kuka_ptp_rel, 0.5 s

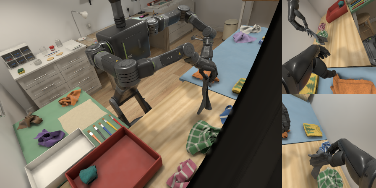R joints 93 9 -94 88 63 -54 48, 498 137 1057, 8 7 -99, 74 67 10, 2, tips 16 42 122, 21 59 125, 4 58 125, -13 54 122, -28 56 109. L joints 81 89 -97 110 121 -50 -63, 348 350 967, 3 -7 -100, -40 91 -7, 60, tips 15 -9 124, 21 -84 125, 4 -84 125, -13 -85 122, -28 -87 109. Torso joints 360. Base. Camera 843 -561 1619, -63 44 -64, 68 72 -17

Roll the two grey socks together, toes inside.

R: PTP_REL {A1 -1.92, A2 3.77, A3 -3.10, A4 7.63, A5 -4.13, A6 0.55, A7 4.18}
R: GRIP(0.0)
L: PTP_REL {A1 0.07, A2 0.06, A3 0.07, A4 0.01, A5 0.04, A6 -0.13, A7 0.02}
